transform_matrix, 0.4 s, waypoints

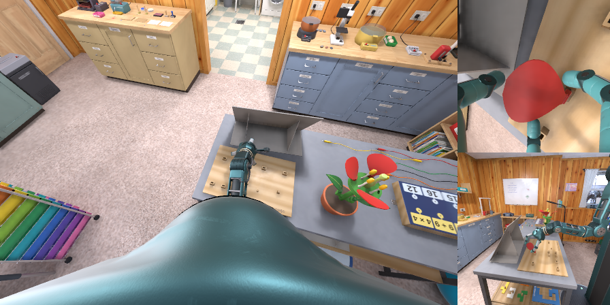R 559 -72 78, 49 -6 -87, -79 39 -47, 79, tips 0 -48 152, 42 24 152, -42 24 152. Base. Camera 99 2 819, 53 2 -85, 3 -100 0
matrix: -0.368 -0.792 0.487 0.559 -0.919 0.389 -0.061 -0.072 -0.141 -0.470 -0.871 0.078; gripper: 0.079; thumb: 0.000 -0.048 0.152; index: 0.042 0.024 0.152; middle: -0.042 0.024 0.152
base: 0.000 0.000 0.000

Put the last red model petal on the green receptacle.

matrix: -0.369 -0.794 0.483 0.559 -0.919 0.390 -0.060 -0.072 -0.141 -0.466 -0.873 0.078; gripper: 0.056; thumb: 0.000 -0.031 0.149; index: 0.022 0.012 0.148; middle: -0.021 0.013 0.148
base: 0.000 0.000 -0.001
